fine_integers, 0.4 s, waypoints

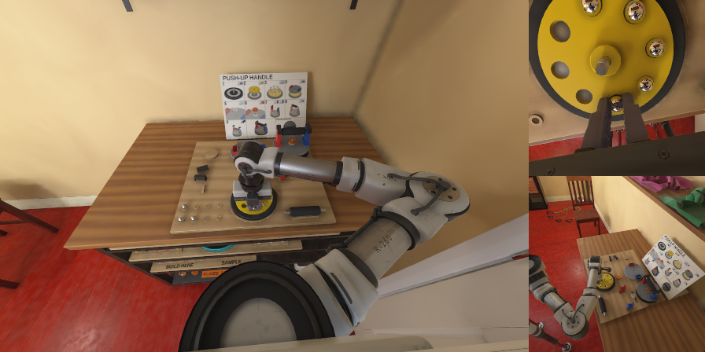R 568 7 52, 0 0 -100, 0 -100 0, 15. Base. Head -4 49. Camera 248 -6 571, 66 -5 -75, -7 -100 0
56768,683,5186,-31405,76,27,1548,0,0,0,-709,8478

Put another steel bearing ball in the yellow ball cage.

56789,721,5218,-31469,18,-38,2548,-62,-51,-4,-700,8472
